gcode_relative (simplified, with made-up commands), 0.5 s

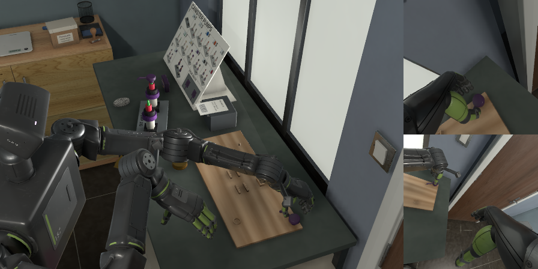R 427 -3 280, 0 0 -100, 100 0 0, 96, tips 15 -12 123, 21 106 124, 4 106 125, -13 107 122, -28 104 102. L 717 257 69, -1 1 -100, -92 -40 0, 45, tips 15 -16 124, 21 -77 125, 4 -77 125, -13 -77 122, -28 -79 109. Base. Camera 565 -705 1183, -11 75 -65, 99 15 0

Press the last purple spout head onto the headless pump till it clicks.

T1 G91 G1 X-0.4 Y0.5 Z0.2
T2 G91 G1 X1.2 Y0.2 Z-1.9 A0.0 B0.0 C0.0 S45.8
